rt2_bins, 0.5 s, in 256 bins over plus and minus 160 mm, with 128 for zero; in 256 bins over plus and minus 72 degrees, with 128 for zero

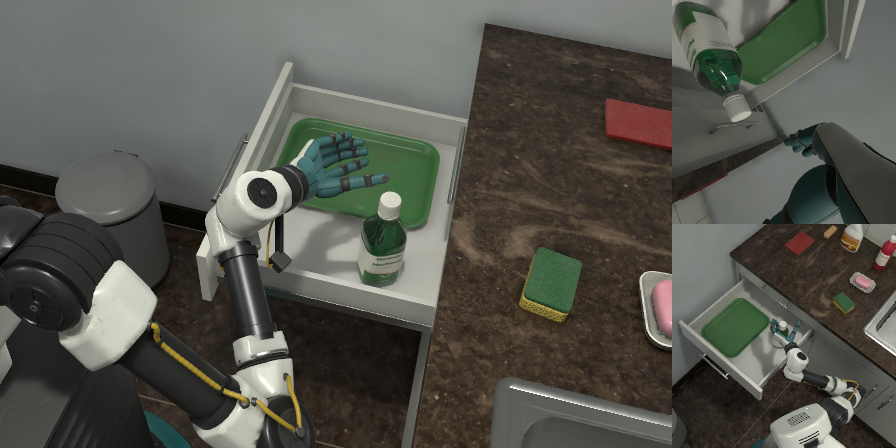R 446 -449 947, 46 -88 7, 77 36 -52, 96, tips 15 -12 123, 21 106 124, 4 106 125, -13 107 122, -28 104 102. Camera -295 -517 1710, 63 10 -77, 23 -97 7

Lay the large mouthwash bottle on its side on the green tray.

0 128 130 128 151 102 112 0 128 128 128 128 128 128 128 128 128 128 128 128 128 128 128
